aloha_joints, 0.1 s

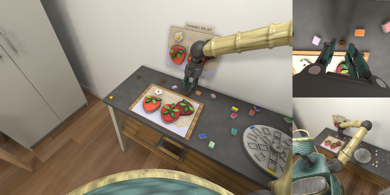R joints 131 49 32 107 110 62 -85, 709 -355 70, 0 -1 -100, -82 -57 1, 36. Torso joints 562. Base. Head -8 46. Camera 130 -12 612, 69 -10 -72, -14 -99 0
[2.290, 0.849, 0.564, 1.871, 1.925, 1.074, -1.487, 0.32, 0.562, 0.000, 0.000, 0.000, -0.138, 0.802]

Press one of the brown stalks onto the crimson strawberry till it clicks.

[2.277, 0.848, 0.562, 1.873, 1.916, 1.060, -1.482, 0.18, 0.562, 0.000, 0.000, 0.000, -0.139, 0.802]
